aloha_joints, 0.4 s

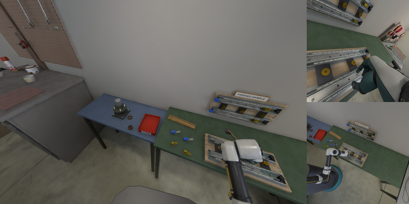R joints 4 19 109 -13 -95 60, 407 -408 89, -1 0 -100, 47 -88 0, 16, tips 15 25 124, 15 68 125, 6 44 74, -10 40 66, -21 39 60. Torso joints 445. Base. Camera 74 14 698, 75 16 -64, 20 -98 0
[0.067, 0.339, 1.903, -0.233, -1.665, 1.047, 0.16, 0.015, 0.025, 0.124, 0.015, 0.068, 0.125, 0.006, 0.044, 0.074, -0.010, 0.040, 0.066, -0.021, 0.039, 0.060, 0.445, 0.000, 0.000, 0.000]

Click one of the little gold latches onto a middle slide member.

[0.067, 0.343, 1.901, -0.229, -1.663, 1.049, 0.16, 0.015, 0.026, 0.124, 0.016, 0.067, 0.125, 0.006, 0.044, 0.074, -0.010, 0.040, 0.066, -0.021, 0.039, 0.060, 0.445, 0.017, 0.126, 0.000]
